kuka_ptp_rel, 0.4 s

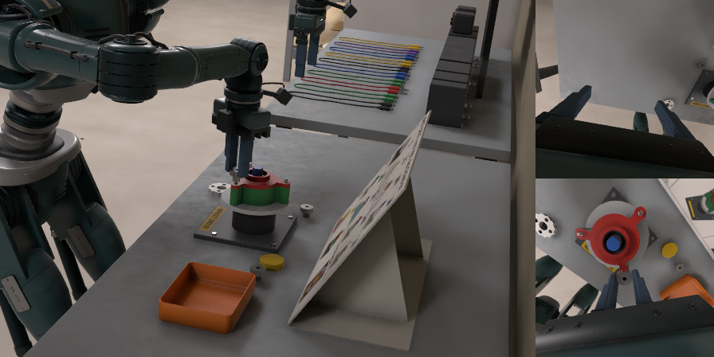R joints 94 30 -96 105 -87 85 -163, 422 -84 963, -1 0 -100, 84 -54 -1, 25. L joints 113 66 -102 101 -79 97 -145, 440 352 1062, 0 0 -100, 0 -100 0, 110. Torso joints 405. Base. Camera 841 -1533 1540, -22 90 -37, 96 27 8

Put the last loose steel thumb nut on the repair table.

R: PTP_REL {A1 0.39, A2 0.26, A3 0.49, A4 0.31, A5 0.31, A6 0.19, A7 -0.20}
R: GRIP(14.1)
L: PTP_REL {A1 -0.02, A2 0.05, A3 -0.01, A4 -0.01, A5 -0.01, A6 -0.03, A7 -0.05}
